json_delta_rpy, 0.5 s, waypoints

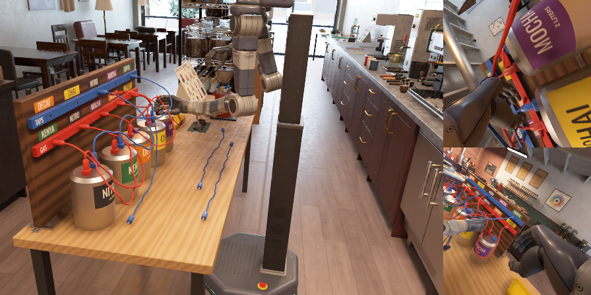R 295 -270 395, 37 31 -88, 78 41 47, 26, tips 15 26 124, 21 67 125, 4 67 125, -13 68 121, -27 70 109. L 474 53 236, 70 71 -8, -71 69 -17, 27, tips 15 -26 124, 21 -68 125, 4 -67 125, -12 -68 121, -26 -73 108. Base. Camera -80 1625 734, 15 -92 -37, -98 -18 4

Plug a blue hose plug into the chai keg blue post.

{"right": {"position": {"x": -0.2, "y": -0.7, "z": -0.3}, "thumb": {"thumb_x": 0.5, "thumb_y": -0.4, "thumb_z": 0.2}, "index": {"index_x": 0.2, "index_y": 0.4, "index_z": 0.2}, "middle": {"middle_x": 0.0, "middle_y": 0.4, "middle_z": 0.0}, "ring": {"ring_x": 0.0, "ring_y": 0.2, "ring_z": -0.3}, "little": {"little_x": -0.8, "little_y": -0.3, "little_z": 0.7}}, "left": {"position": {"x": -38.3, "y": -32.5, "z": 64.3}, "rotation": {"roll": -12.5, "pitch": 15.4, "yaw": -5.0}, "thumb": {"thumb_x": 0.3, "thumb_y": -0.1, "thumb_z": 0.1}, "index": {"index_x": 0.1, "index_y": -0.6, "index_z": -0.2}, "middle": {"middle_x": 0.0, "middle_y": 0.3, "middle_z": 0.0}, "ring": {"ring_x": 0.1, "ring_y": -0.6, "ring_z": -0.2}, "little": {"little_x": -2.4, "little_y": 3.4, "little_z": 1.4}}}
